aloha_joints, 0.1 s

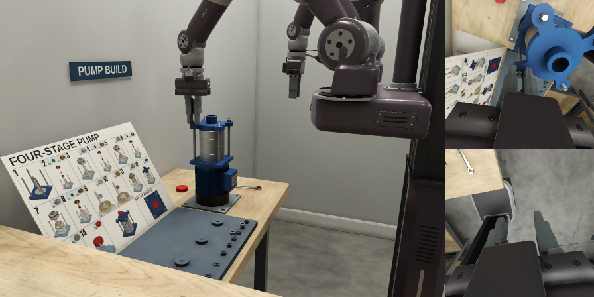R joints 25 3 19 133 1 25 -29, 287 -294 1043, 1 0 -100, 6 -100 0, 44. L joints -12 33 22 83 0 43 -66, 494 95 996, -1 0 -100, -98 -21 1, 12. Torso joints 779. Base. Camera -24 996 1180, 41 -88 -26, -91 -42 0
[-0.209, 0.576, 0.388, 1.443, 0.008, 0.742, -1.151, 0.13, 0.440, 0.046, 0.332, 2.313, 0.015, 0.441, -0.511, 0.47, 0.779, 0.000, 0.000, 0.000]

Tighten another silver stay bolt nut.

[-0.208, 0.572, 0.392, 1.443, 0.012, 0.740, -1.644, 0.00, 0.439, 0.046, 0.332, 2.314, 0.015, 0.441, -0.511, 0.47, 0.779, 0.000, 0.000, 0.000]
